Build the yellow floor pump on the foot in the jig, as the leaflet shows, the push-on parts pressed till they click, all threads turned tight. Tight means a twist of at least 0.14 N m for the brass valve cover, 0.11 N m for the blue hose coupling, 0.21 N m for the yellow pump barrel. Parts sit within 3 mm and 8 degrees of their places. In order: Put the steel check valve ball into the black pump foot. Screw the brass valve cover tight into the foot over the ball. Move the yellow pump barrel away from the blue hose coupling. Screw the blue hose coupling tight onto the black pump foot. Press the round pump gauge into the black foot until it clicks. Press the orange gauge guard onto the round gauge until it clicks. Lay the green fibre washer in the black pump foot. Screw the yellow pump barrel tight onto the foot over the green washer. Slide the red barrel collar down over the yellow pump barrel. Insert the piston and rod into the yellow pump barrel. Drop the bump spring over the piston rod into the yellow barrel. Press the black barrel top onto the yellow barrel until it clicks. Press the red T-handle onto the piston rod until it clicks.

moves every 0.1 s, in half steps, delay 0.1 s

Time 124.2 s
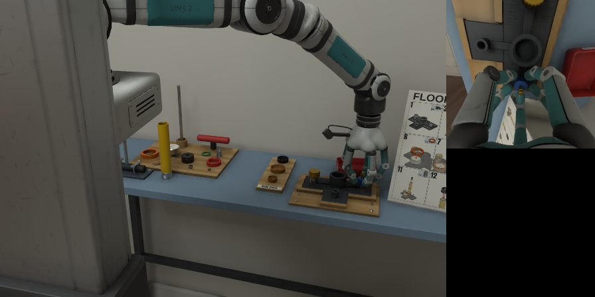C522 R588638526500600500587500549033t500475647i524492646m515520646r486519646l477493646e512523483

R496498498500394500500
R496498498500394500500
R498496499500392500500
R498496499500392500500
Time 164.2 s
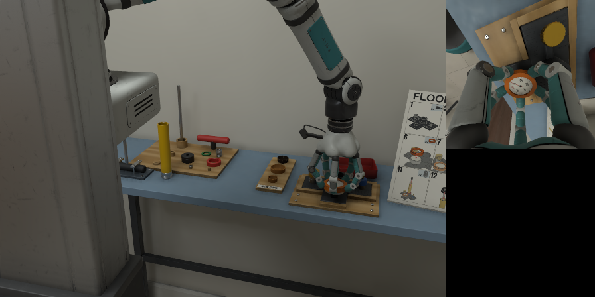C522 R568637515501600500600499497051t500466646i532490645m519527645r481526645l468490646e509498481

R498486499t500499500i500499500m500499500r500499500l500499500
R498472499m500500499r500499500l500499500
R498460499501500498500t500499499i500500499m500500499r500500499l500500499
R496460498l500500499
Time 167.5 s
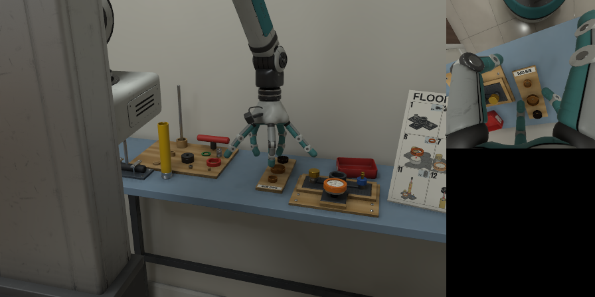C522 R524623532500599486491514599090t500442647i612464629m529541647r471541647l389464631e486478497

R427498528493398519500t500509500m494491490r506491491
R425500527492398520500t500510499m494492489r506492489
R420498528491400522500t500511494m497496494r502496494
R415500530490400524500t500511491m497496496r502497496
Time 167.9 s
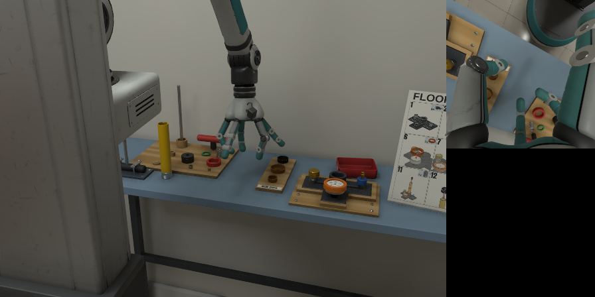C522 R509623538500598479424514563062t500453647i612464629m520528636r480528637l389464631e477477503

R408502534492400525500t500511488m498497498r502497498
R406506534493406526500t500510492m498497499
R411514533495426522500t500503496
R423520527495448518500t500501498r501499500
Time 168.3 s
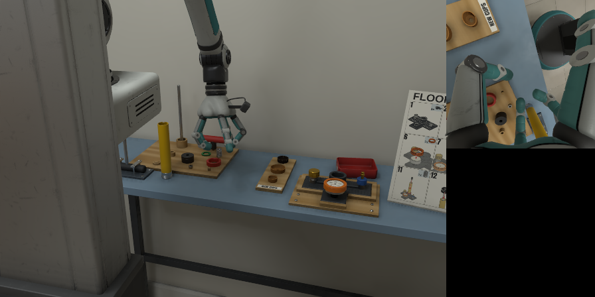C522 R489624546500596473400499495046t500468634i612464629m517524633r482524633l389464631e466479510

R449524516497472510500t500501499
R477522506t500502500
R496512500t500501500i499500501m499498499r501498499l499500499
Rt500499500i501500500m501500500r500499500l498499498
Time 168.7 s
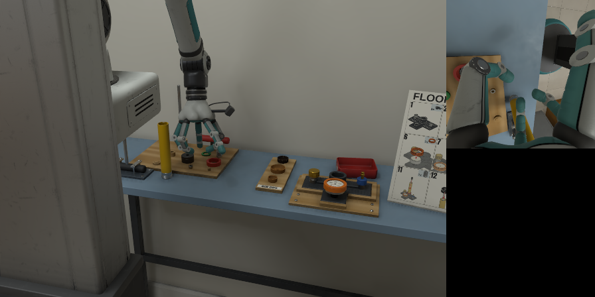C522 R477629550500595470405491470043t500469633i612464629m517523633r483524633l389464631e460484515

Rm500500499
Rt500501499i499500501m499499499r501499499l499500499
Rt500504498i495501504m497497498r503497498l503501502
Rt500505498i494502505m497496498r503496498l506502506
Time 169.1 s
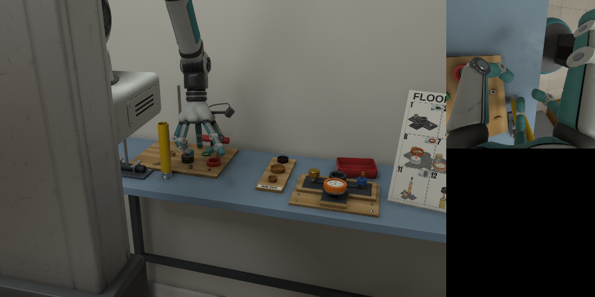C522 R477629550500596471405491471042t500469632i613464629m517523632r483523632l388464630e460484515

Ri494502505l507502506
Rt500499502i504499497m502503502r498503502l496499497
Rt500498502
Rl493498494
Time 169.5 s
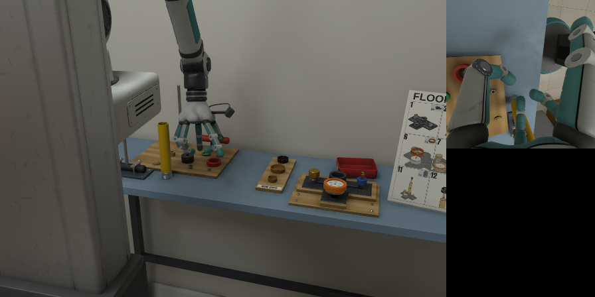C522 R477629550500596471405491471035t500473631i608465633m514520631r485520631l394466635e460484515

Rl496499497
Rl496499496
Rl498499498
hold
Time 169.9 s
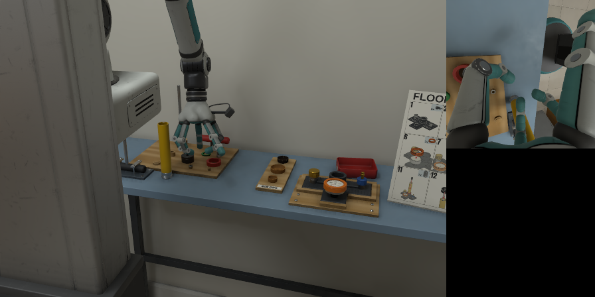C522 R478629550500596471405491471041t500471633i613463629m517523632r483523633l389464631e460484515

R501500498
R502500496
hold
hold
hold
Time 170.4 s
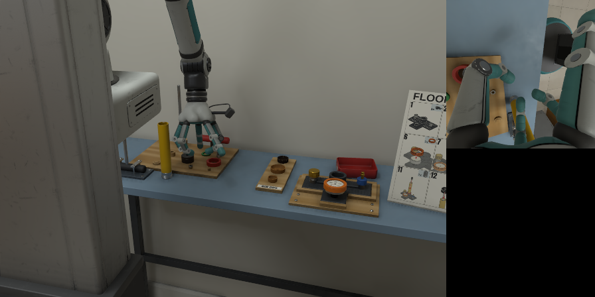C522 R478629550500596471405491471041t500471633i613463629m517523632r483523633l387463629e460484515

R504502509
R508506520
R510510532
R511512540
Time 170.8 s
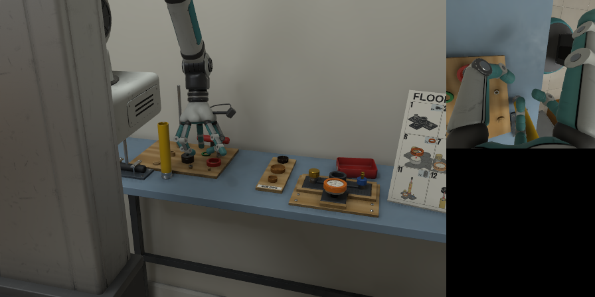C522 R479631553500596470405491471041t500471633i613463629m517523632r483523633l387463629e461486516

R512516542
R513520540
R510524532
R507528522
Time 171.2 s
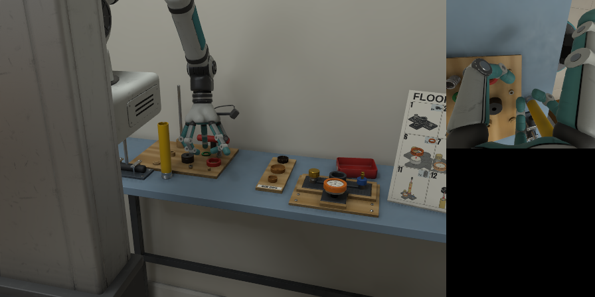C522 R481635562500596470405491471041t500471633i613463629m517523632r483523633l387463629e461494519

R503528508
R502524501
R501514498
R500504496
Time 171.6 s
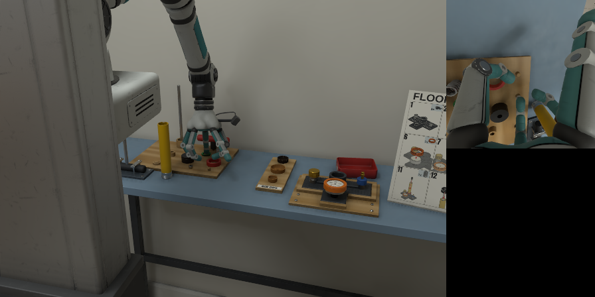C522 R482641564500596470405491471041t500471633i613463629m517523632r483523633l387463629e462502521

R498498487l499500499
R494498477
R492498467l499500499
R491498461l501500501
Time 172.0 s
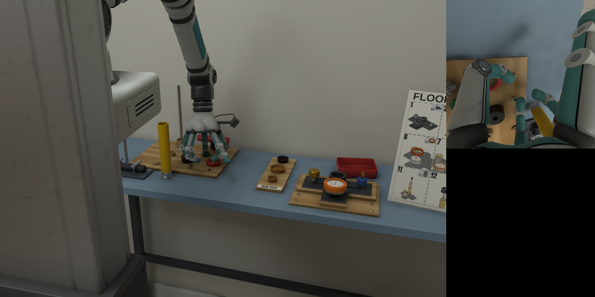C522 R481641561500596471405491471041t500471633i613463629m517523632r483523633l386463628e462500521

R490498459
R492498460
R492498464
R494496472
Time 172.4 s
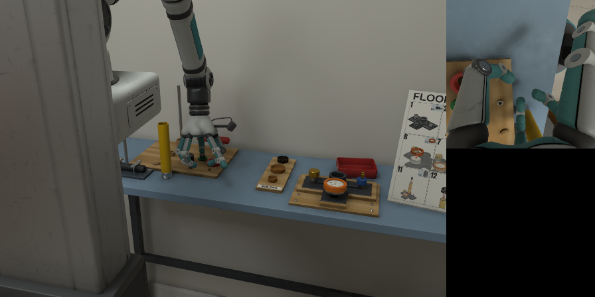C522 R479641553500596471405491471041t500471633i613463629m517523632r483523633l387463629e462495519

R498486483
R505474496501504498500
R522468509504524493500
R539470516507550486500
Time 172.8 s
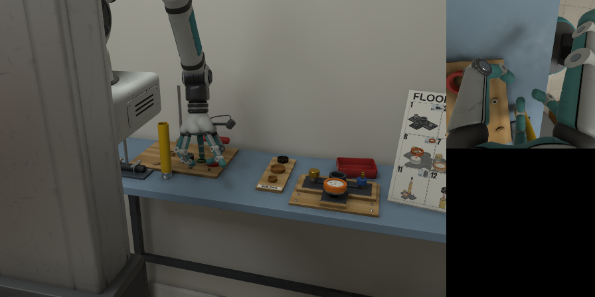C522 R479637551500596472404492474041t500471633i613463629m517523632r483523633l387463629e461491518

R552474522512576481500
R557482525516594479500
R557488525517602480500
R553492528516606481500
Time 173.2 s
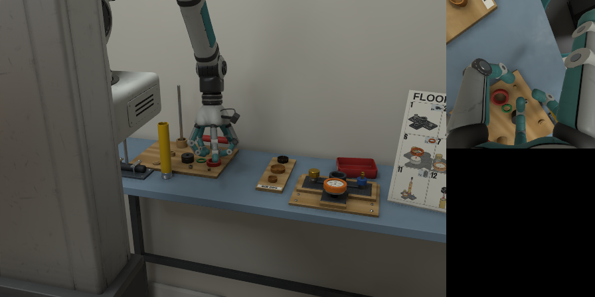C522 R490633556499598481406506532041t500471633i613463629m517523632r483523633l387463629e466488515

R549494532517606484500
R540496536515604488500
R516496542515598492500
R489500548514588494500
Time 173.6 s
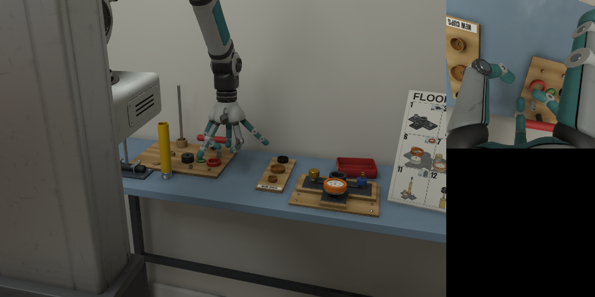C522 R499632564500600492457507590041t500471633i613464629m517523632r483523633l387463629e471489513

R452504549511566497500
R423508548507544499500
R413516545504522500500
R422522538
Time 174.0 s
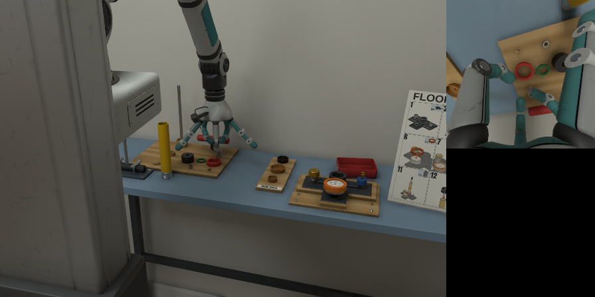C522 R488634575500600499499501600041t500471633i613464629m517523632r483523633l387463629e466491516

R448526522
R474524511
hold
R499502497
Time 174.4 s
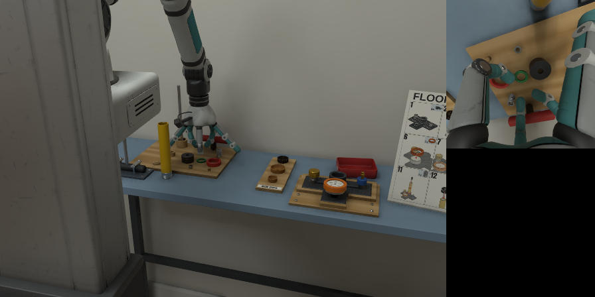C522 R478639580500600500500500600041t500471633i613464629m517523632r483523633l387463629e460496520

R502498496
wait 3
R501498498
hold
hold
R501506498
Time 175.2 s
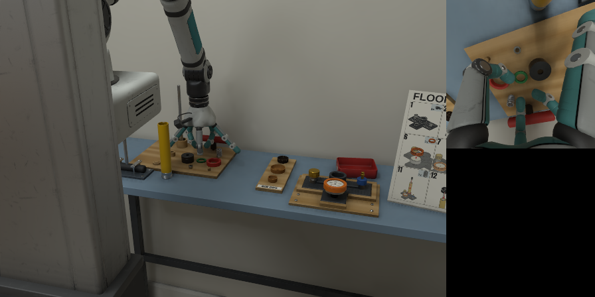C522 R478639580500600500500500600041t500471633i613464629m517523632r483523633l387463629e460496520

R501516498
R501528498
R501536498
R501532498
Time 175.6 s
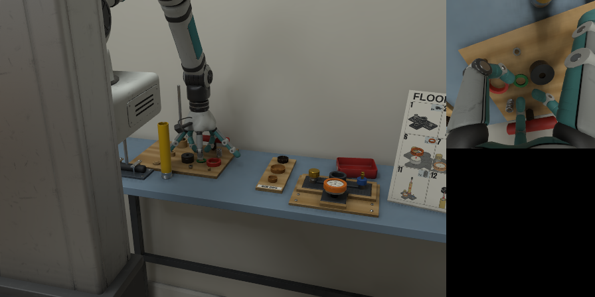C522 R478644580500600500500500600041t500471633i613464629m517523632r483523633l387463629e460499521

R501522498
hold
hold
hold
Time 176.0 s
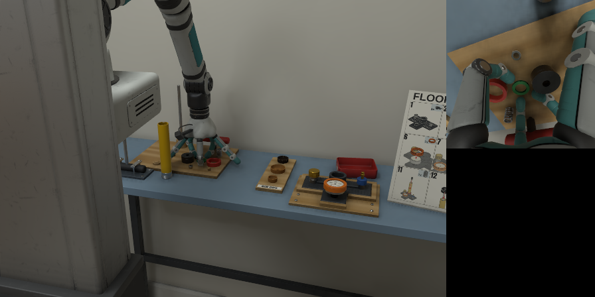C522 R478648580500600500500500600041t500471633i613464629m517523632r483523633l387463629e460504522

hold
Rt500502500m499499500r501498500
Rt500506500m497496500r503496500
Rt500509500m495493500r505493500
Rt500510500m494491500r506491500
Rt500510500m493491500r507491500
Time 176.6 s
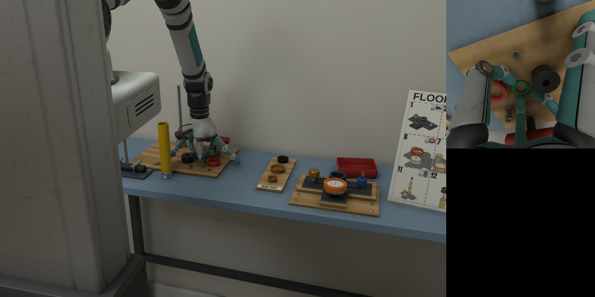C522 R478648580500600500500500600032t500477633i613464629m514520633r486520633l387463629e460504522

Rt500500499m500499499r501499499
Rt500502496i497501503m499498496r501498496l504501503
Ri494502506l507502506
Rt500506497i492502506m497496498r502496498l506502505
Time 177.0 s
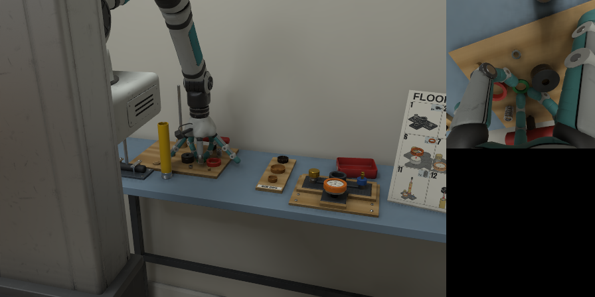C522 R478648581500600500500500600025t500480633i612464630m512517633r488516633l388464630e460504522

R501488498i493502505l506502505
R504472497t500505498i494502505l506502505
R516450490500504500500i494502504r503496497l506502505
R532434481500510500500i494502504m497495497l505502504
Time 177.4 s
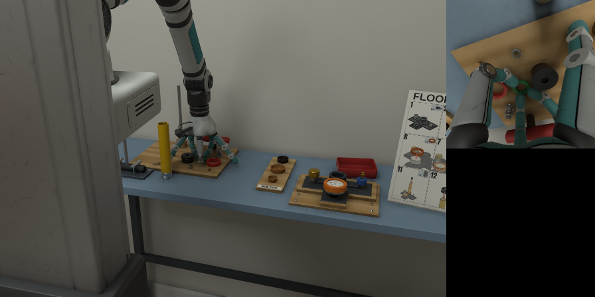C522 R478646581500600500500500600025t500480633i604466637m512517634r488516634l396466637e460501521

R561430469500518500500i497501502l501501501
R587438455500524500500i496501502l499500499
R602454447500530500500
R608468443500532500500
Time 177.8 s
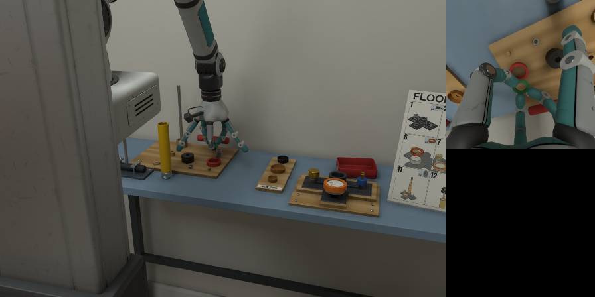C522 R490632574500600500512500599025t500480633i598468641m512517634r488516633l399467639e466489515

R611478443498536499500i497501501
R613484444498538499500
R614488442500538500500
R614492442500538500500
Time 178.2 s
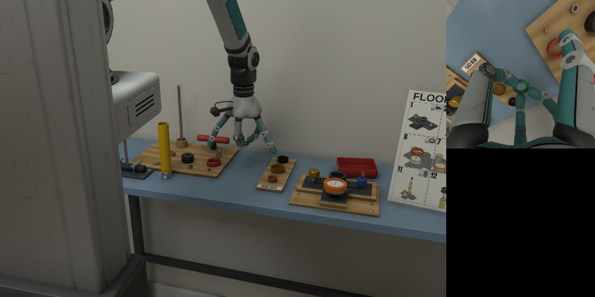C522 R514627562500600500538500592025t500480633i593469643m512517634r488516633l402468641e479486507

R612496441500540500500
R612500441498538499500
R611504443498536499500
R611508443501534498500
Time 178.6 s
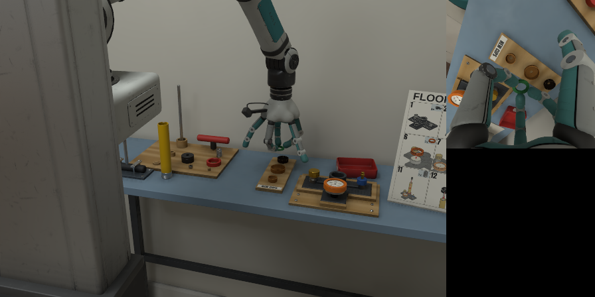C522 R538626549499600500563500578025t500480633i593470643m512517634r488516633l402468641e491489499

R611512443501530498500
R607516445500526500500
R592524453498518499500
R572528461499512497500
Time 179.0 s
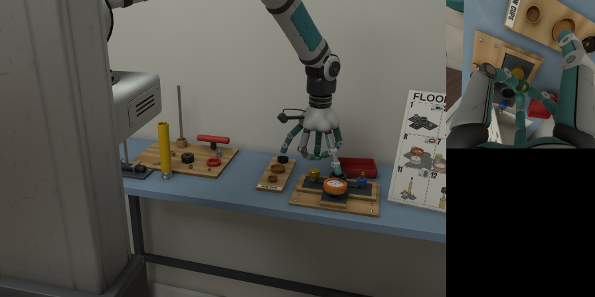C522 R562629537499600500579501561025t500480633i593470643m512517634r488516633l402468641e503498491

R544526476
R520522488
R505512496
hold
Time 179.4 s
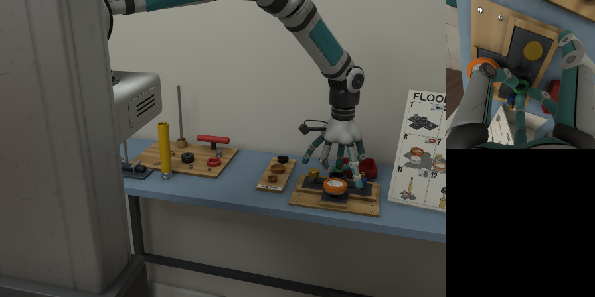C522 R573635531500600500582501557025t500480633i593470643m512517634r488516633l402468641e508508487

hold
Rm496495496r503497498
hold
hold
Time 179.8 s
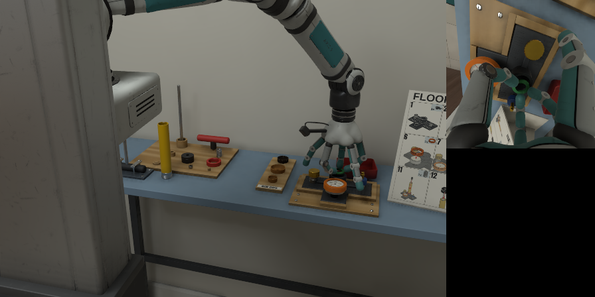C522 R574636531500600500582500557025t500480633i593470643m512517634r488516633l402468641e508508487

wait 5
R496498500
hold
hold
hold
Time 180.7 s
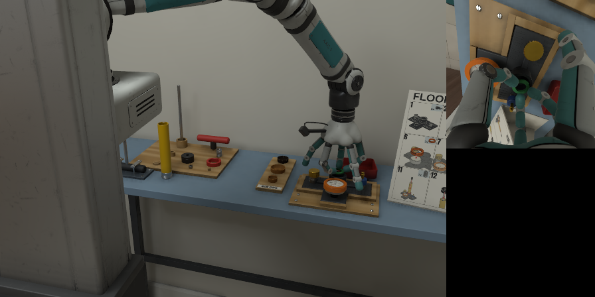C522 R573636531500600500582500557025t500480633i593470643m512517634r488516634l402468641e508508488

R496502498
R496506498
R496510498
R498508499
R498504499
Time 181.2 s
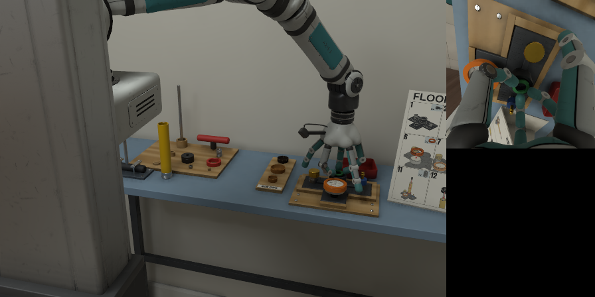C522 R573638531500600500582500557025t500480633i593470643m512517634r488516634l402468641e508509488

hold
hold
hold
R498498499500502500500t500503499m497497498r502498499l498499498
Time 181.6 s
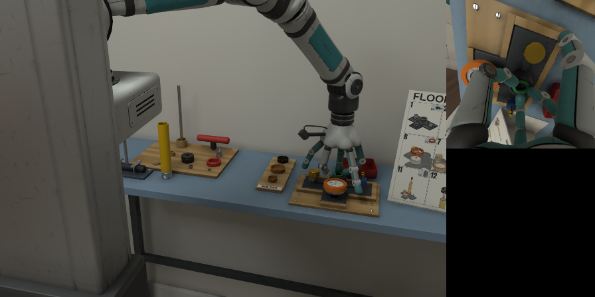C522 R573638531500600500582500557025t500480633i593470643m512517634r488516634l402468641e508510488

Rt500501500m500499500r501500500l499500500
R498498499500502500500t500499500m500501500r500501500
R496496498m501501500r499501500l499500499
R496484498t500498500m501502500r499501500
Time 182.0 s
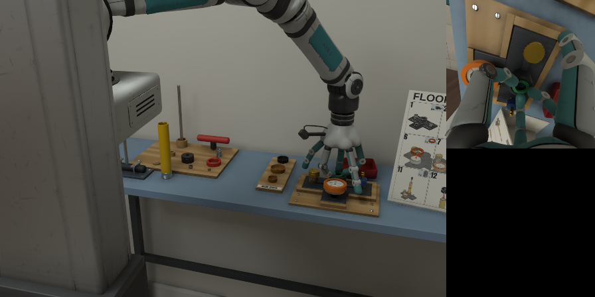C522 R573638531500600500583500556025t500480634i593470643m512517634r488516634l402468642e508510488

R498470499500498500500t500498500i504499498m502502500r498502500l498499499
R498462499t500495499i512496493m503504499r497504499l491497494
R498464499t500495499i514495491m503504499r497504499l489496492
R498476499i513496491l492497494
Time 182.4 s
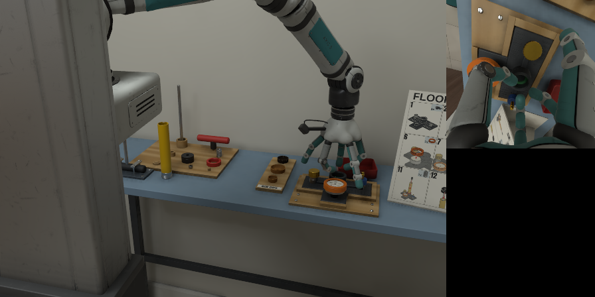C522 R573634531500600500582500557031t500477633i597468640m514519633r486519633l399467639e507506487

Ri509497493l494498495
Rl496499496
Ri503499497l496499496
Ri501500499r500501500
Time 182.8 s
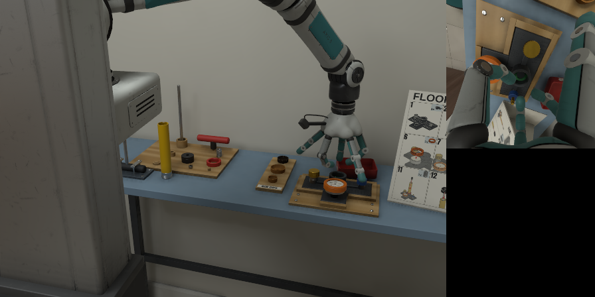C522 R573631531500600499582500557038t500473633i611464631m516522633r484521633l390464632e507504487

Rt500493506i497501503m504506506r496506506l501500500
Rt500474514i489504508m515521515r484522515l508503506
Rt500454515i481506512m526536515r474536515l517505510
Rt500449507i479507512m530542507r470542507l518506510
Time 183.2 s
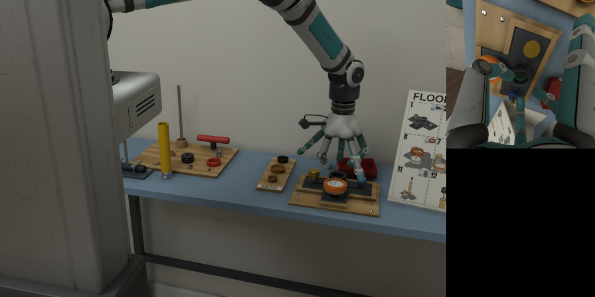C522 R573631531500600499582500557057t500463640i607465634m521529640r479529640l396466637e507504487

Rt500463499i485505508m523531499r478531499l513504506
hold
hold
Rm501502499r498502499
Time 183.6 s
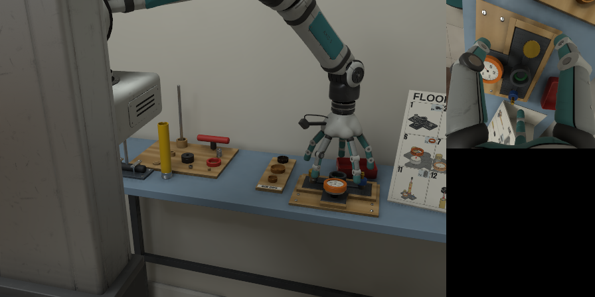C522 R573631531500600499582500557158t500411647i587472646m552571647r449571647l413472646e507504487

R498496499t500505500i498501500m499499500r501499500l503501500
R491486500t500511500i495502500m497496500r503496500l506502500
R480474503t500512500i492503500m495493500r505493500l508503500
R452462509500496500500t500510500i491503500m494492500r506492500l509503500
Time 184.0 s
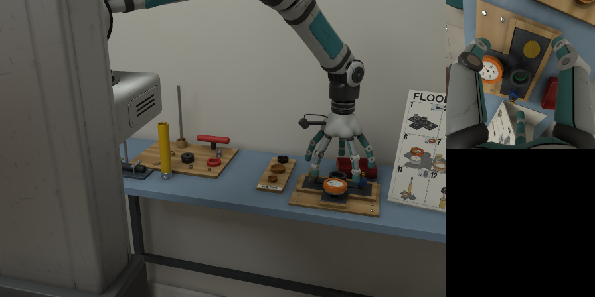C522 R573630531500600499582501557156t500416647i583473647m551570647r449570647l417473647e507503487

R423456514500492500500t500506500i491503500m494492500r506492500l509503500
R398454519500490500500t500505500i491503500m494492500r506492500l510503500
R380458523500488500500t500504500i490503500m494492500r506491500l510503500
R370464525500486500500t500504500i490503500m493491500r506491500l511503500
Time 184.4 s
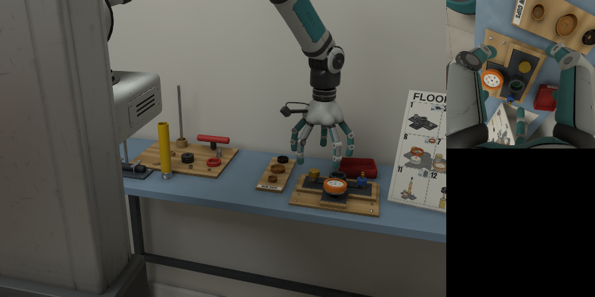C522 R558622535500600500580500560132t500427647i571477647m544560647r457560647l429477647e500488489

R370466525500484500500t500505500i490503500m493491500r506491500l511503500
R371468523501482503500t500507500i490503500m494491500r506491500l511503500
R371468523501482503500t500508500i490503500m494491500r507491500l511504500
R370468525499482502500t500508500i489503500m494491500r507491500l511504500
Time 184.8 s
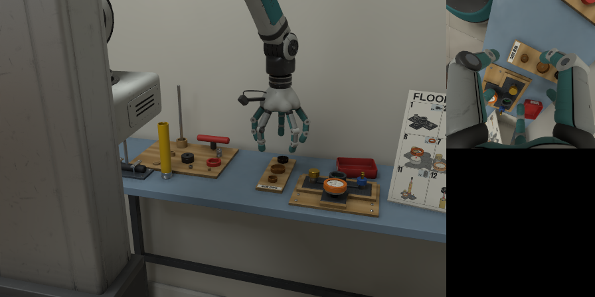C522 R530615541501600500572499569110t500433647i559481647m536549647r464549647l442481647e486473493

R372468526499482502500t500508500i489504500m493491500r507491500l511504500
R372468526499482502500t500508500i489504500m493491500r507491500l511504500
R372468526502482501500t500509500i489504500m493490500r507490500l511504500
R372468526502482501500t500510500i489503500m493490500r507490500l511503500
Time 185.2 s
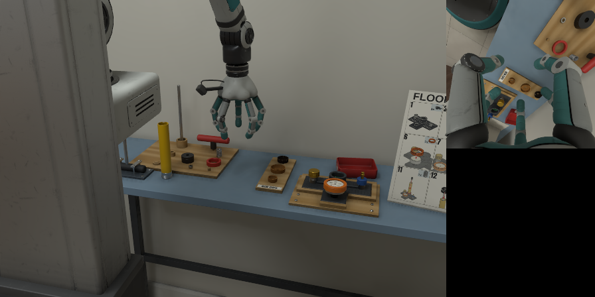C522 R503608547501600500562500578085t500444647i546485647m528539647r472539647l455485647e470463495

R373468524499484502500t500510500i489503500m493490500r507490500l511503500
R373472524499486502500t500511500i489504500m493491500r507491500l511503500
R374476525501486503500t500511500i494502500m496495500r504495500l506502500
R385486522501490503500t500511499i494502499m496495499r503496499l506502499
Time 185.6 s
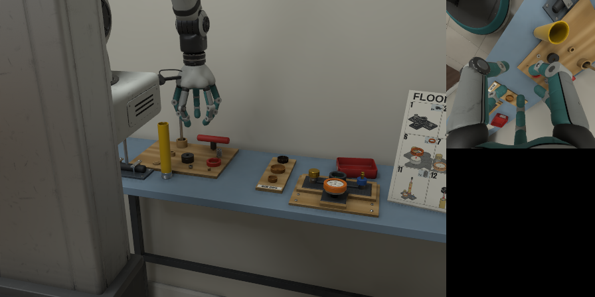C522 R475602553501600500552500585058t500456647i533489647m520527647r481527647l468489647e455457496

R405496518499494502500t500511499i495501499
R438510511t500501500i496501499m498497499r502496499l503501499
R470516505t500503499i492503497m495493497r505493497l508503497
R491510500t500501500i499501500m500500501r500499500l500500501
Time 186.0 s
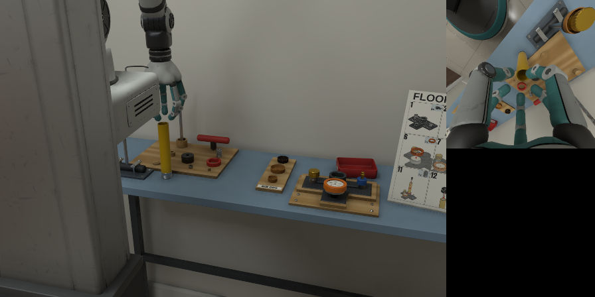C522 R454601557501600499547500588043t500468646i527491647m516523646r484523646l473491646e444456498

R498502499502500501500t500504501i501500501m501501501r499502501l498500501
Rm502503501
Rt500501499i498500499m499499499r501499499l502501499
Rt500502500i501500500m501501500r499501500l499500500
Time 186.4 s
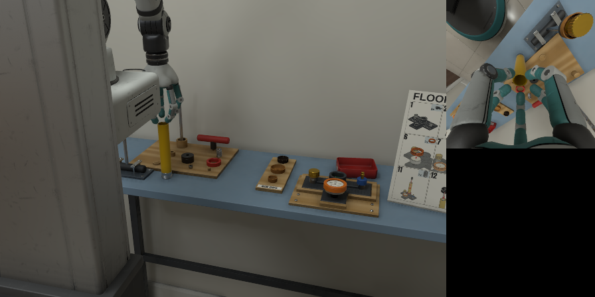C522 R453603558500600500547500588039t500471647i525492646m516522646r484522646l474492646e444457499

Rt500501500
Rr499501501
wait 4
R505498496
hold
R504498497
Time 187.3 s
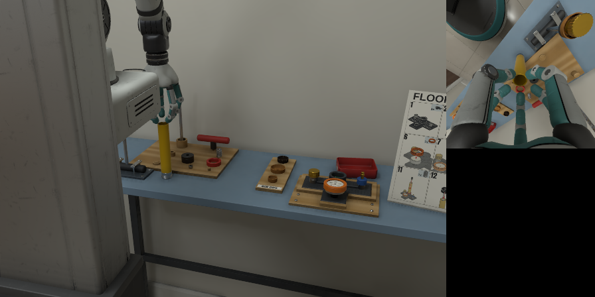C522 R453603558500600500547500588040t500472647i526492646m516523646r484522647l473492646e444457499

hold
hold
R501508498
R504520497
R504534497
